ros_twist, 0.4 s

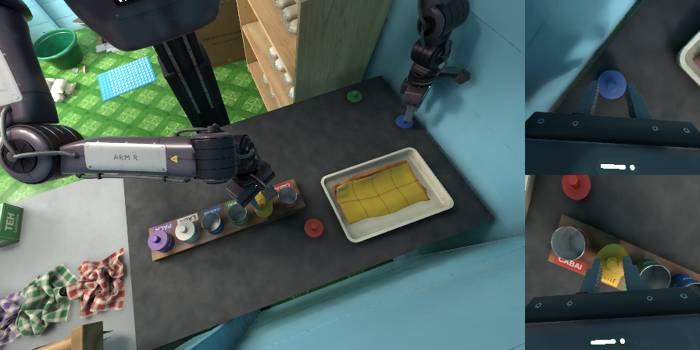R 451 47 97, 23 10 -97, 39 -92 0, 30. L 370 605 58, 21 13 -97, 52 -86 0, 39. Base. Camera 654 14 693, -41 10 -91, 40 91 -8

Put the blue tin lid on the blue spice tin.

right_twist: {linear: {x: -0.016, y: -0.017, z: 0.063}, angular: {x: 0.00, y: 0.00, z: -0.02}}
right_gripper: {position: 0.035}
left_twist: {linear: {x: 0.000, y: 0.000, z: 0.000}, angular: {x: 0.00, y: 0.00, z: 0.00}}
left_gripper: {position: 0.039}
cmd_vel: {linear: {x: 0.000, y: 0.000}, angular: {z: 0.000}}
